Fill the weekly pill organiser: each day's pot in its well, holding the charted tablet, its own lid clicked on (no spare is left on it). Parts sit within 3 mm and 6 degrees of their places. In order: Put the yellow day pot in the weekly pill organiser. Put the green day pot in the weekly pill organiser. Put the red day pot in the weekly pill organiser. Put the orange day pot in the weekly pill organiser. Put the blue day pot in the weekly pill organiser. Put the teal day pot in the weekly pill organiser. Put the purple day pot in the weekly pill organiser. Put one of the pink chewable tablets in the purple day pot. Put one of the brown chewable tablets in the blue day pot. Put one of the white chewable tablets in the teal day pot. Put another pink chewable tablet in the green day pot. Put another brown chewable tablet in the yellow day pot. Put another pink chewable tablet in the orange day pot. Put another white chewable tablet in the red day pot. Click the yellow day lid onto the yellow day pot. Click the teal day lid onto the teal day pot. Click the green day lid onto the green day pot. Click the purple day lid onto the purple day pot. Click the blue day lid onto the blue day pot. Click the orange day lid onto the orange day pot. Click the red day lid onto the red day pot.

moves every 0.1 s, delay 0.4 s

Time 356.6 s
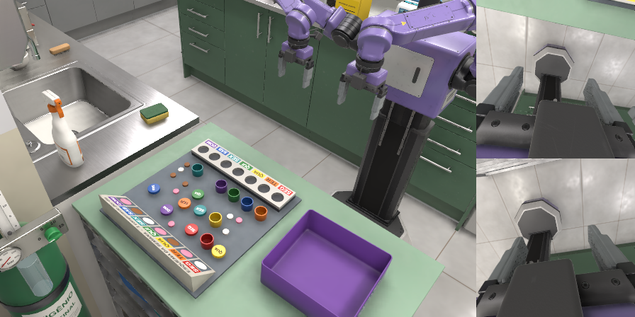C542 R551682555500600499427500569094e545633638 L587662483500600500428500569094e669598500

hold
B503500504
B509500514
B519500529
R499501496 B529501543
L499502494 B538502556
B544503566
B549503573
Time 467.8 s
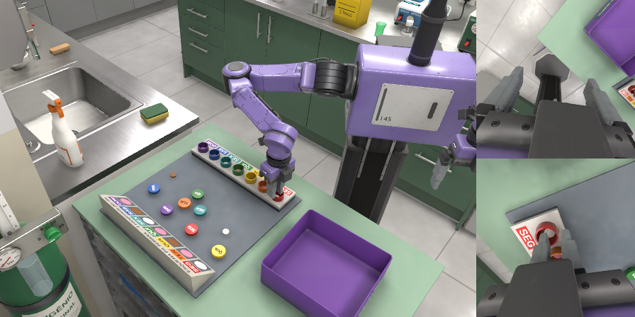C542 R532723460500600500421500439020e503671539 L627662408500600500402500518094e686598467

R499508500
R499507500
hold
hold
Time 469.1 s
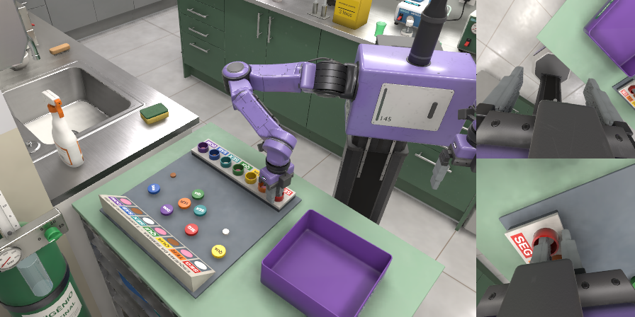C542 R532729460500600500421500439020e503671539 L627662408500600500402500518094e686598467

R499488500
R499485500
R500484501500500500510
R506485504
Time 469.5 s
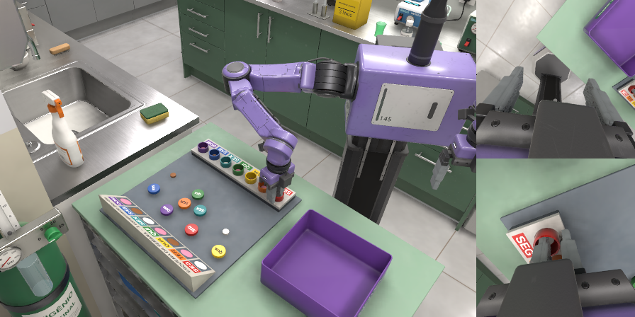C542 R532729460500600500421500439020e503671539 L627662408500600500402500518094e686598467

R510489508
R510493508
R507497505
hold
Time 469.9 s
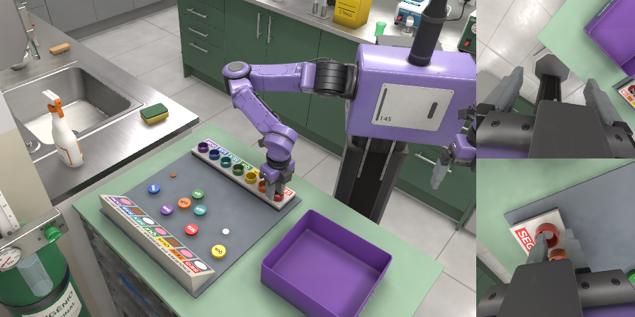C542 R532724460500600500421500439030e503671539 L627662408500600500402500518094e686598467

hold
hold
hold
hold
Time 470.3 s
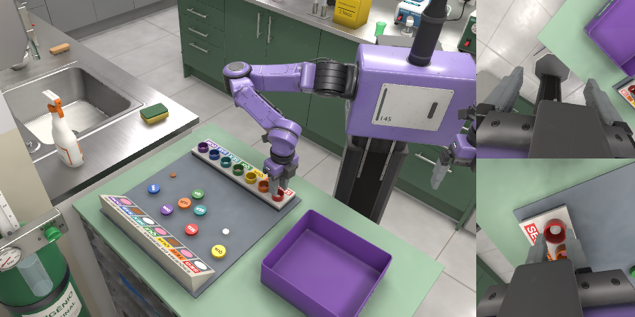C542 R535722462500600500421500439030e504672540 L627662408500600500402500518094e686598467

hold
R492500491500500500519
R482500480
R469500466500501500500
R460500455
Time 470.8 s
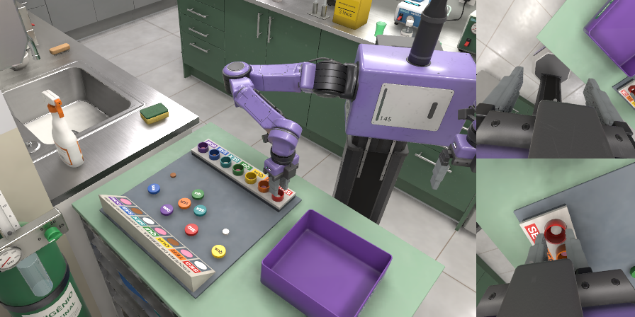C542 R535722462500600500421500439030e503672540 L627662408500600500402500518094e686598467

R453500448
R450499445499501501500
R449499443499501501500
R449499443
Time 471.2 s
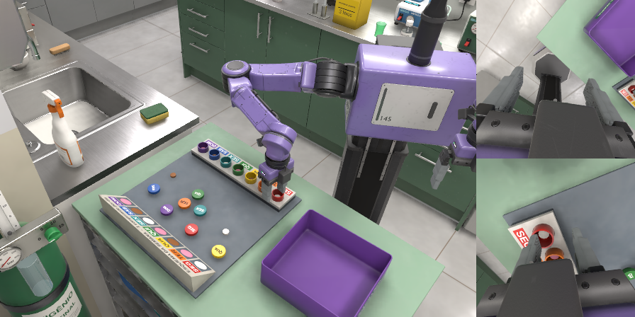C542 R530722456500600500421501439049e502669537 L627662408500600500402500518094e686598467

R449500442499501500500
R449501443
R452503445499502500500
R456506450
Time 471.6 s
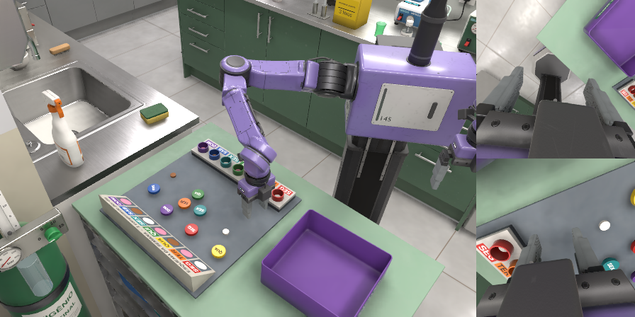C542 R515722440500600501420501440049e501658523 L627662408500600500402500518094e686598467

R466510460
R476513472
R487512484
R494508493499500501500
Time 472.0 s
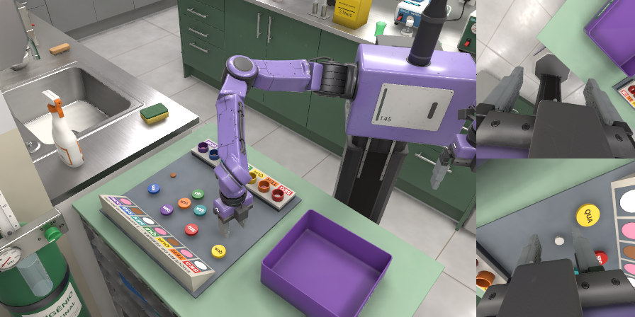C542 R499723423501600501419501441049e504649506 L627662408500600500402500518094e686598467

hold
hold
R500500500
hold
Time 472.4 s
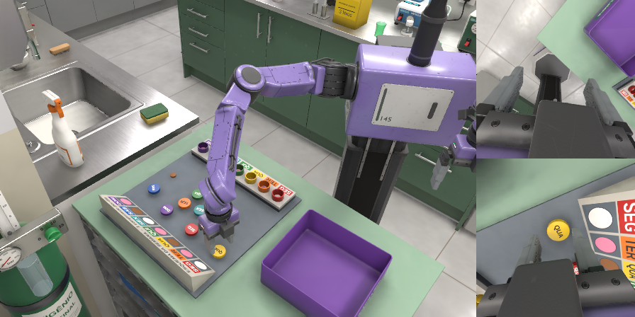C542 R492726414501600501419501442049e509649493 L627662408500600500402500518094e686598467

R500501500
R499508501
R498517502
R498521502
R499520501
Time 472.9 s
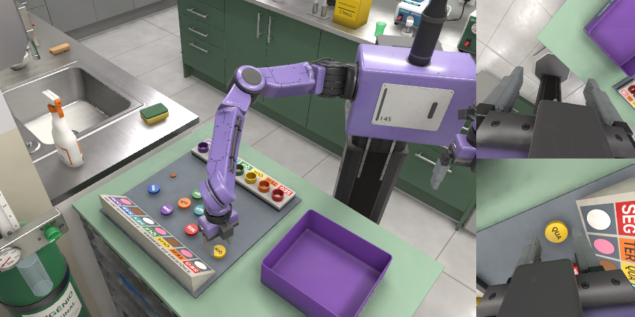C542 R491727414500600500419500442049e509649493 L627662408500600500402500518094e686598467

R500514501
R500508500
hold
R500501500500500500480
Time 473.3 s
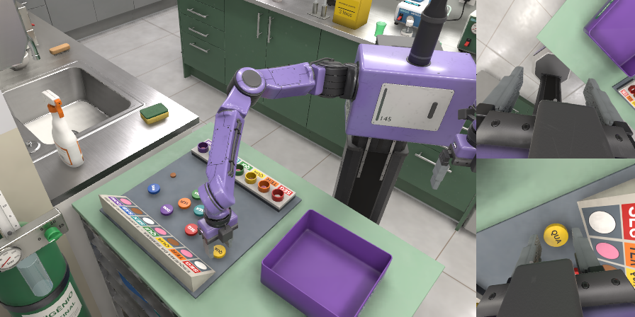C542 R491731414500600500419500442049e509650492 L627662408500600500402500518094e686598467

hold
hold
hold
R500498500
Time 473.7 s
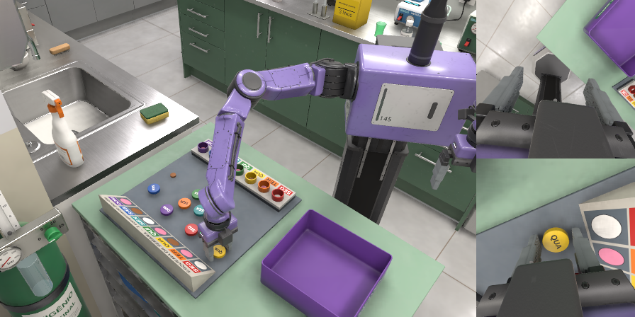C542 R491734414500600500419500442047e509651491 L627662408500600500402500518094e686598467

R500488500
R501476502e497493510
R503462509e493490520
R507454519
R513461536
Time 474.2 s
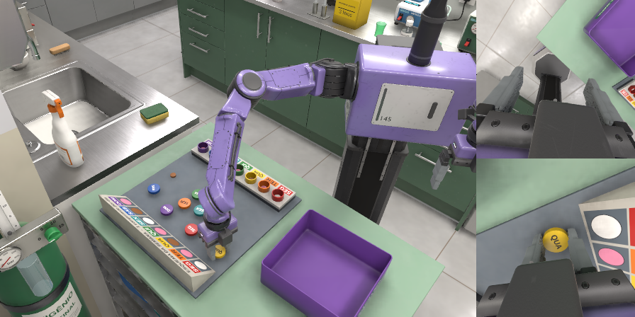C542 R491734414500600500419500442037e509652491 L627662408500600500402500518094e686598467

R518474551
R522488562
R524496567
R526499568
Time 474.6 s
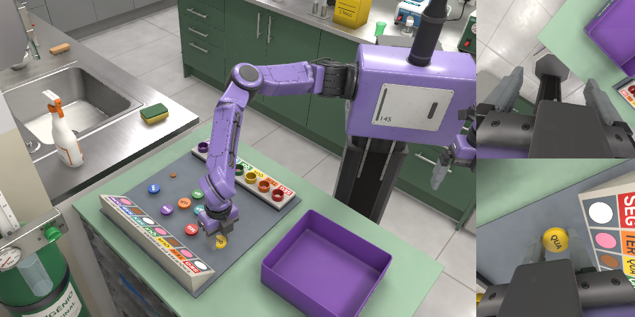C542 R492723417500600500419500442037e507649496 L627662408500600500402500518094e686598467

R526500568
R527500567e507563567
R526500567e516563563
R525501568e523555561
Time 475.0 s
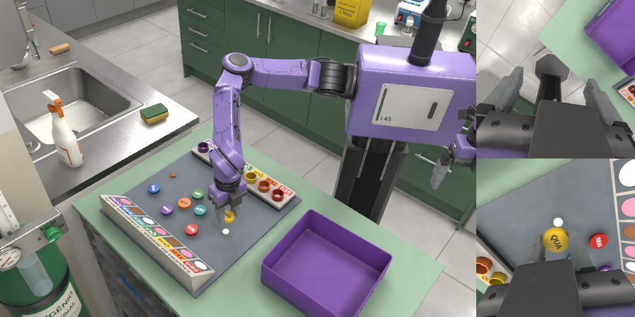C542 R498718435500600499419499442037e502652516 L627662408500600500402500518094e686598467

R523500568
R522500563
R520501557
R516502545
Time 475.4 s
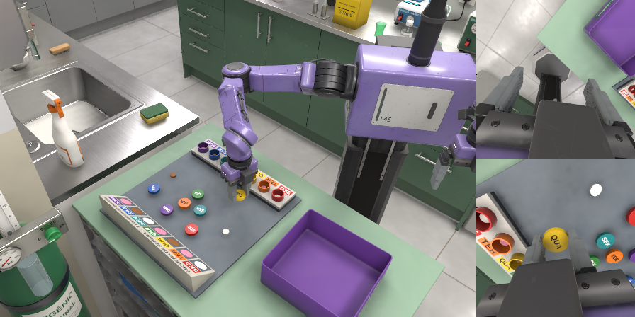C542 R506719456500600499419500442037e503670537 L627662408500600500402500518094e686599467

R512504533
R507504520501500500500
hold
hold
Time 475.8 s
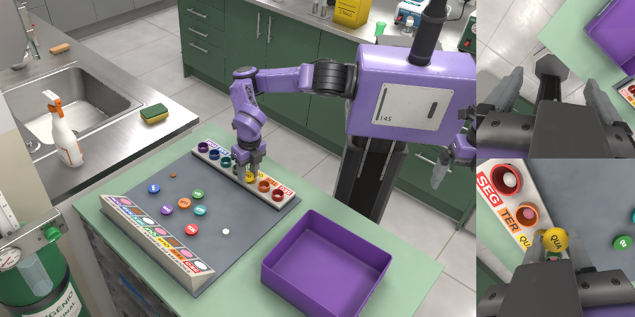C542 R512719474500600499419499442037e511683554 L627662408500600500402500518094e686598467

hold
hold
R501505500
R501509501
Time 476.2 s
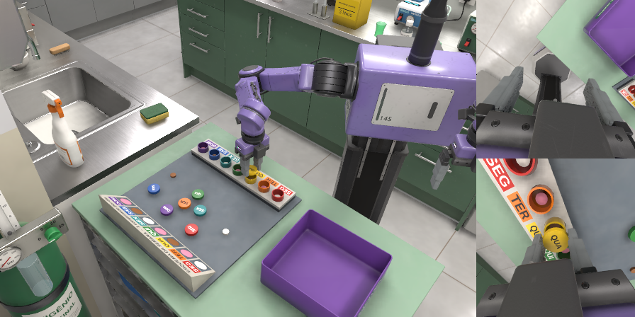C542 R515720481500600500419500442037e517686562 L627662408500600500402500518094e686598467

R501512501
R500512501e506510501
R500511500
R500511500
R500511500
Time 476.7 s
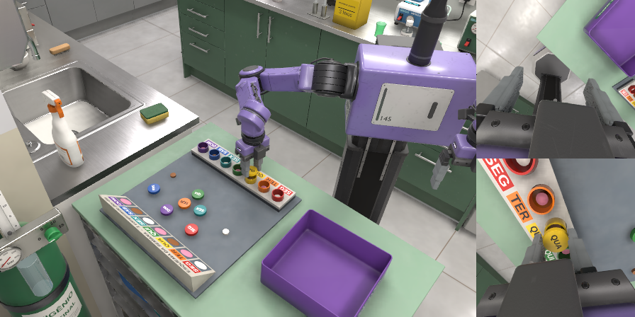C542 R515721481500600500419500442037e517687562 L627662408500600500402500518094e686598467

R500511500
R500510500
R500512500
hold
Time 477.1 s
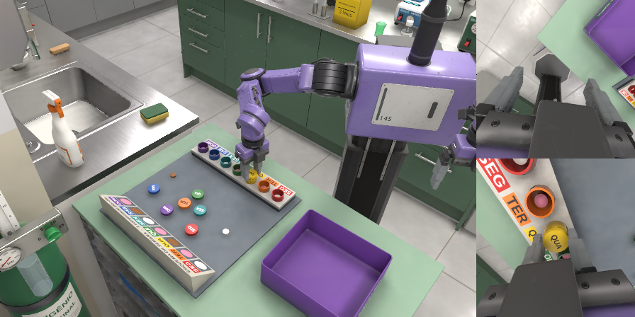C542 R515725481500600500419500442037e519689562 L627662408500600500402500518094e686598467

hold
hold
hold
R500506500
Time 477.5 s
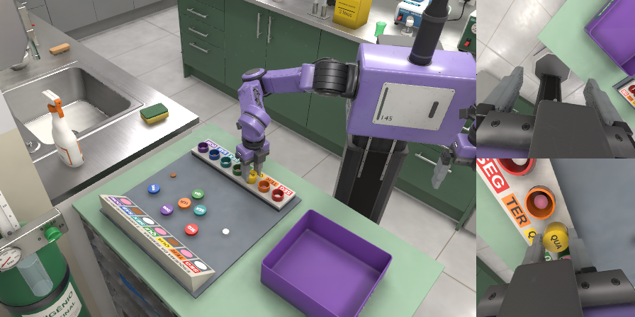C542 R515725481499600500419499442037e519690562 L628662409500600500402500518094e686598467

R500502500500500499517
R500501500
hold
R500496500500500500500
R501496501
R501489501
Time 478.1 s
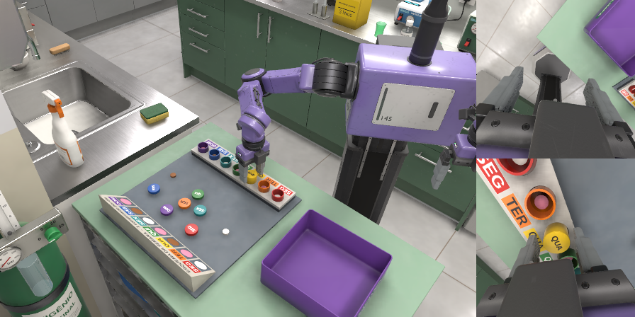C542 R515726481500600500419500442054e519690563 L627662408500600500402500518094e686598467

R498482498
R486479489e485487487
R473482479500500500495e479486476
R460488469e476487468
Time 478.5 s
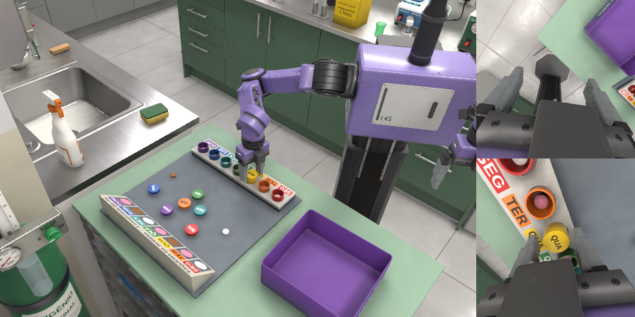C542 R515725481500600500419500442054e519690563 L627662408500600500402500518094e686598467

R451493462e475485463
R446497459e475481459
R444499458e477479459
R444502458
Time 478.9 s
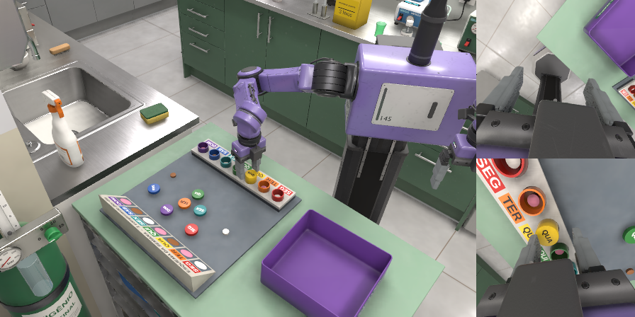C542 R510720478500600500419500442049e516686560 L627662408500600500402500518094e686598467

R445504458
R449510461
R455515466
R467519476
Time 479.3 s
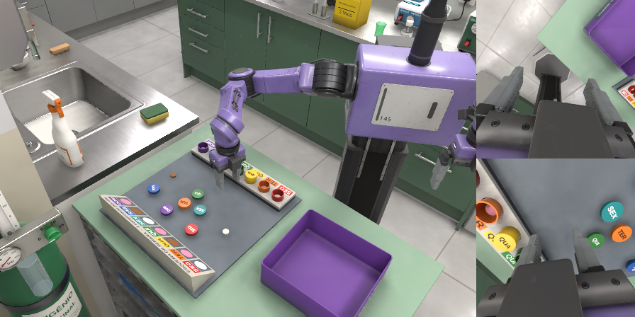C542 R495719466501600501419501442049e508681548 L627662408500600500402500518094e686598467

R478520485
R488516493
hold
hold
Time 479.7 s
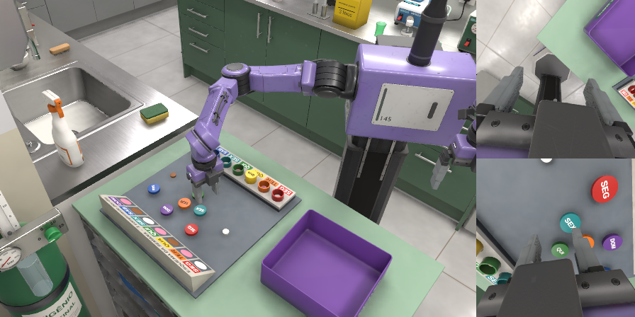C542 R480722454501600501419501442049e502670535 L627662408500600500402500518094e686598467

hold
hold
R501500500
R501501500
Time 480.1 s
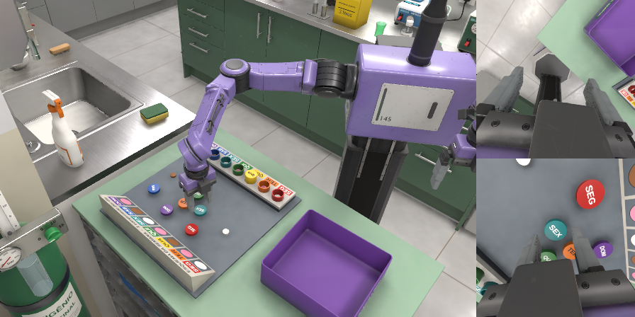C542 R476726451500600500419500442049e501664531 L627662408500600500402500518094e686598467

R501509500
R501517501
R500521501
R500520501
R500514500
R500508500
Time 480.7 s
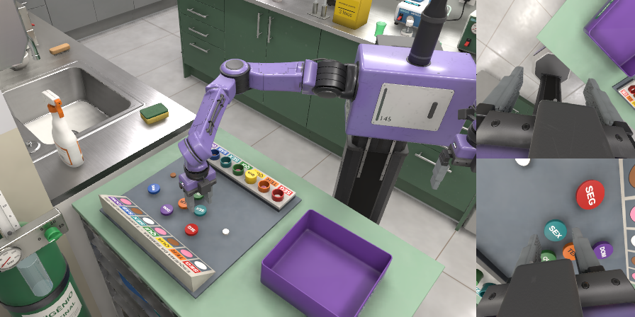C542 R476727451500600500419500442049e501664531 L627662408500600500402500518094e686598467

hold
R500501500500500500480
hold
hold
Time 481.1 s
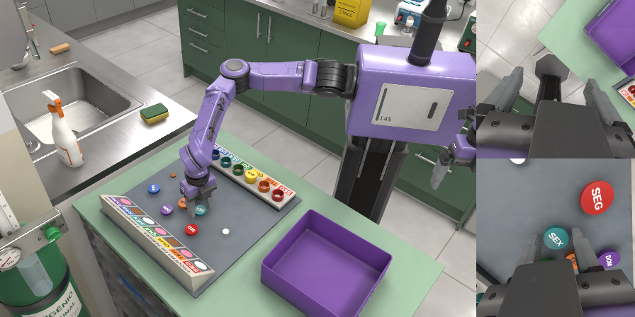C542 R476733451500600500419500442049e501664530 L627662408500600500402500518094e686598467

hold
R500498500
R500488500
R501475502
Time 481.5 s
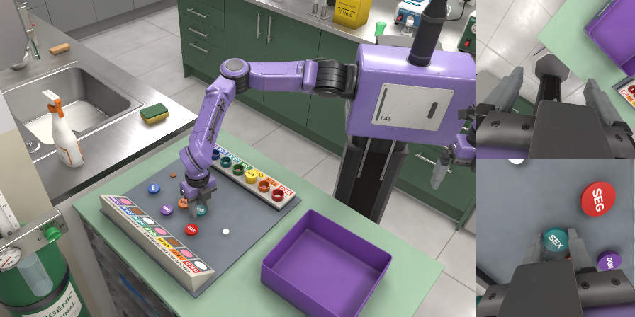C542 R476734451500600500419500442037e501664530 L627662408500600500402500518094e686598467

R505461510
R510454522
R516462539
R521476554
R523489565
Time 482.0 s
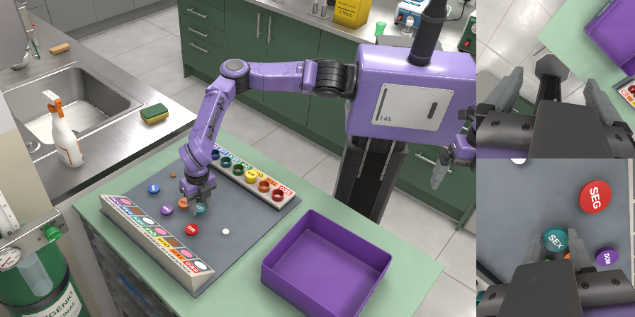C542 R476730451500600500419500442037e501664530 L627662408500600500402500518094e686598467

R525496570
R525498572
R526499571
R525500567e539509555
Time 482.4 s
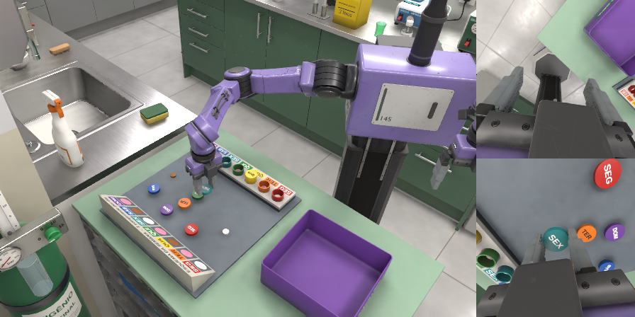C542 R481719462500600499419499441037e504676540 L627662408500600500402500518094e686598467

R523500560e538499552
R518502547e531490543
R514503534e523486532
R508503520
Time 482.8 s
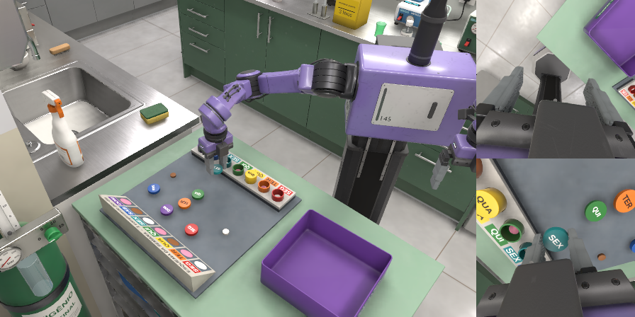C542 R488719483500600499419499442037e515688557 L627662408500600500402500518094e686598467

R504502510
hold
hold
hold
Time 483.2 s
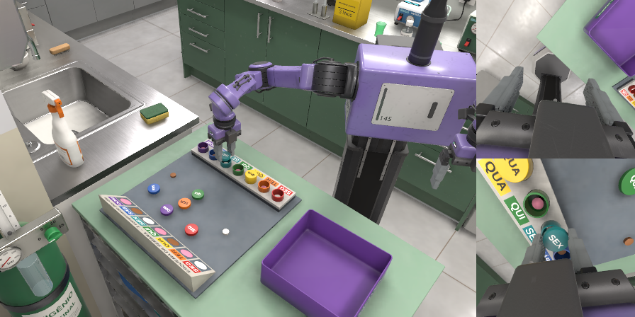C542 R494719498500600500419499442037e525687571 L627662408500600500402500518094e686598467

R500505501
R500509501
R500512500
R500512500
R500512500
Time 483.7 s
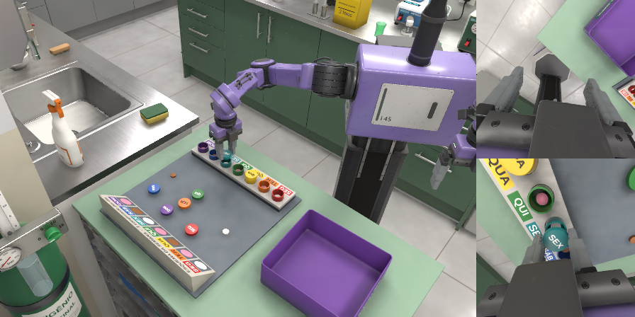C542 R494720499500600500419500442037e527686574 L627662408500600500402500518094e686598467

R500511500
R500511500
R500510500e502502501
R500511500e502499502
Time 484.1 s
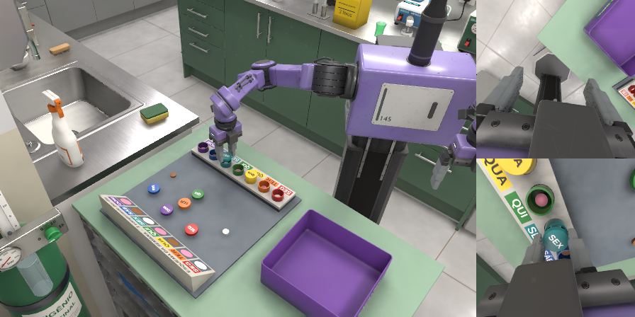C542 R494723500500600500419500442037e528687574 L627662408500600500402500518094e686598467

R500512500e501497503
Re501498502
R500512500
hold
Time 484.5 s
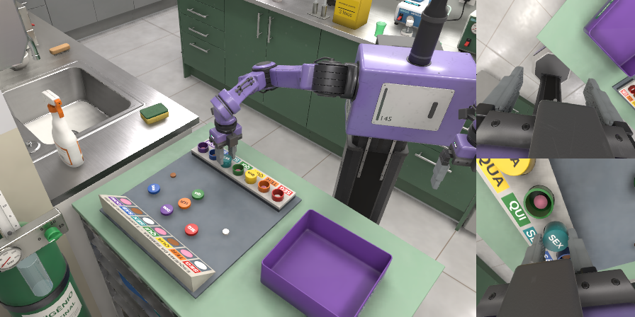C542 R494725500499600500419499442037e529689574 L627662408500600500402500518094e686598467

hold
hold
R500506501
R500502500500500498517
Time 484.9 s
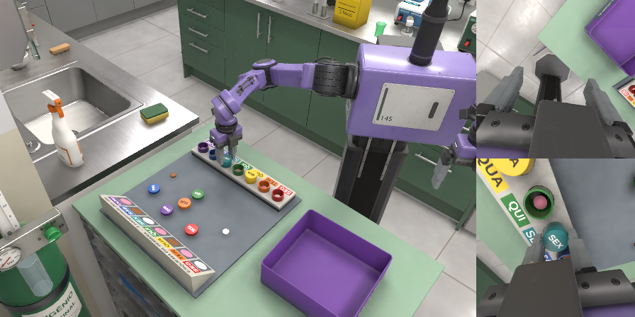C542 R494725500499600500419499442037e528687574 L628662408500600500402500518094e686598467

R500501500
hold
R500497500500500500500
R501496501
R501489500
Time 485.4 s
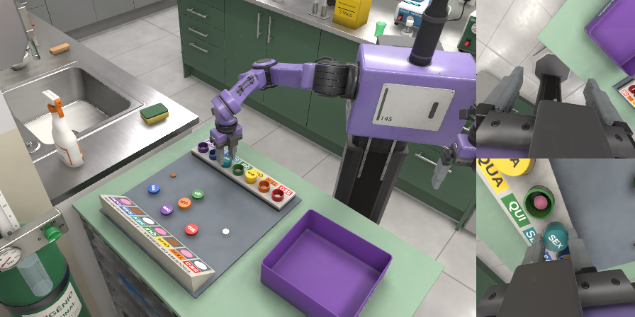C542 R494725500499600500419499442039e528686575 L628662408500600500402500518094e686598467

R499482498500501500500
R492483488500507500500
R484488476500513500495
R477495466500518500500e468485472
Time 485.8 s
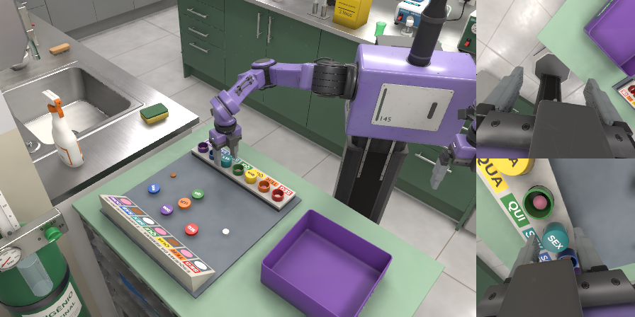C542 R494725500500600500419500442054e528686575 L627662408500600500402500518094e686598467

R474499460500521500500e466486466
R472500458500522500500e467486462
R472501458500523500500e470485462
R472501459500523501500
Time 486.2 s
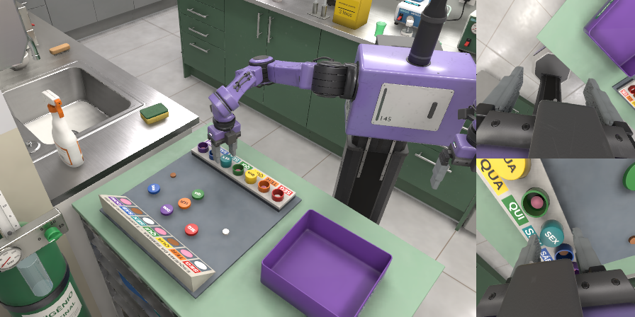C542 R492721497500600500416500446049e524682573 L627662408500600500402500518094e686598467

R473503459500523501500
R474506460500522501500
R475510462499521501500
R480515471499518501500
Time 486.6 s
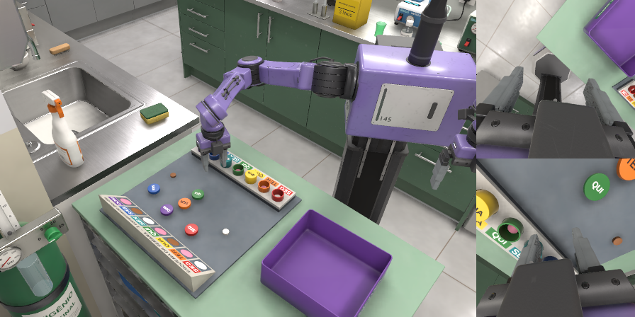C542 R484721485501600500406501466049e514677562 L627662408500600500402500518094e686598467

R486517481499513501500
R493514491
hold
hold
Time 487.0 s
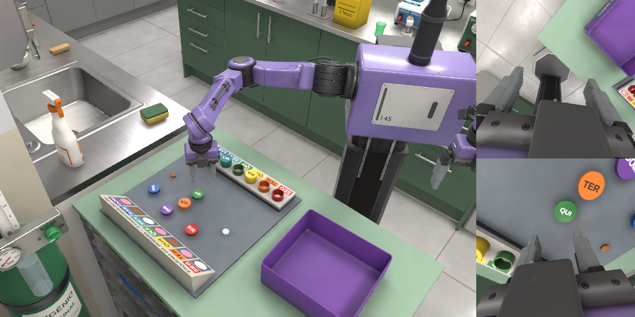C542 R476722473501600501401501489049e507672550 L627662408500600500402500518094e686598467

hold
hold
R500509499
R500517500
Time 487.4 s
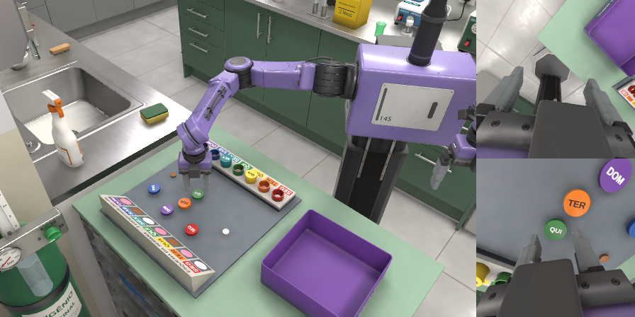C542 R473727468500600500400500500049e505670545 L627662408500600500402500518094e686598467

R500522500
R501520500
R501514500
hold
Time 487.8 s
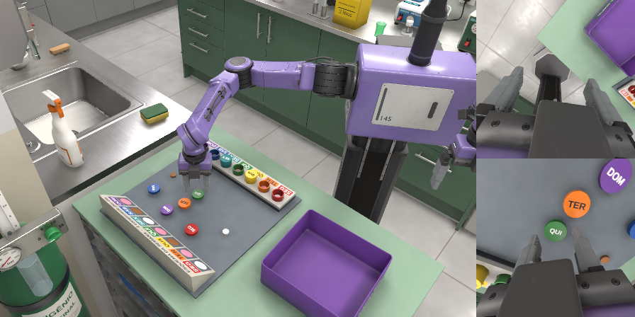C542 R473728468500600500400500500049e505670545 L627662408500600500402500518094e686598467

hold
R500501500500501500480
hold
hold
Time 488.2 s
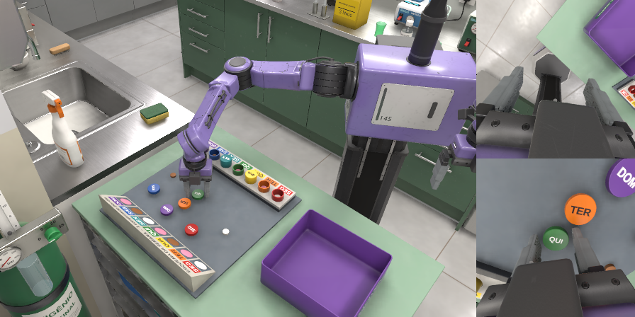C542 R473734468500600500400500500049e505670545 L627662408500600500402500518094e686598467

R500500500500500500500
R500498500
R500488500
R501475501
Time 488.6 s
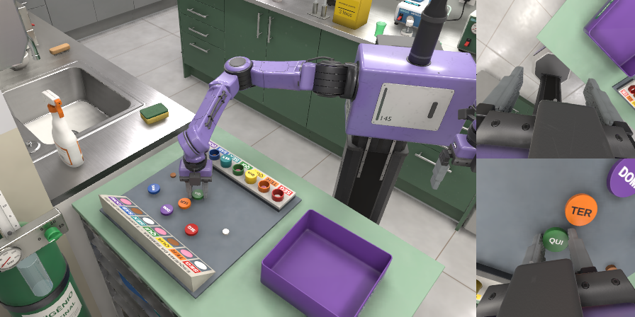C542 R473734468500600500400500501037e505670545 L627662408500600500402500518094e686598467

R509461506500499500500
R518454513500498500500
R533462523500496500500
R545475532501495500500
R554489539501495500500
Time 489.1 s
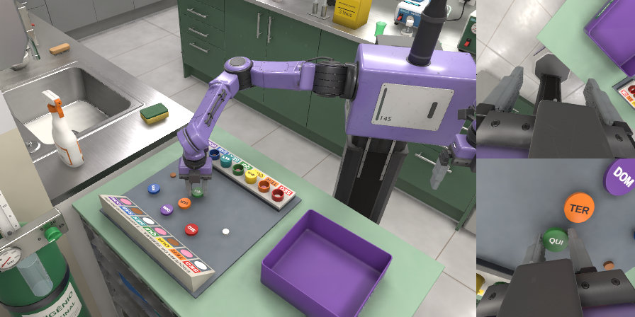C542 R473730468500600500400500501037e505670545 L627662408500600500402500518094e686598467

R558496541501495500500e528516545
R556499539501495499500
R551500535501496499500
R540502528501497499500
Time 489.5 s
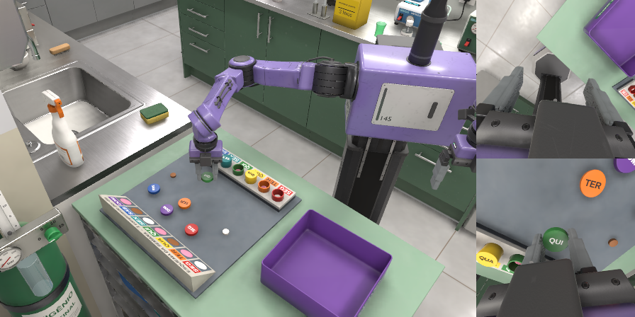C542 R482719474499600499400499497037e508672552 L627662408500600500402500518094e686598467

R529504521
R518504512
R509503506
hold
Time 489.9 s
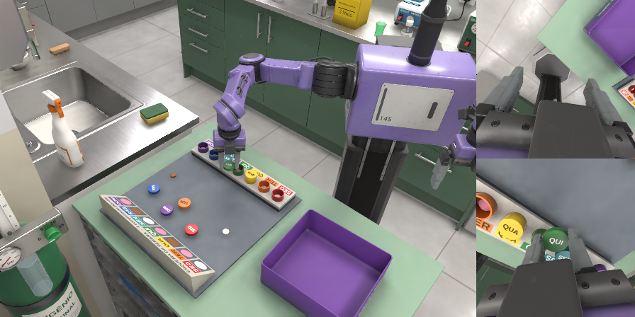C542 R499719486499600500400499492037e516676566 L627662408500600500402500518094e686598467

hold
hold
R501505501
R501509501
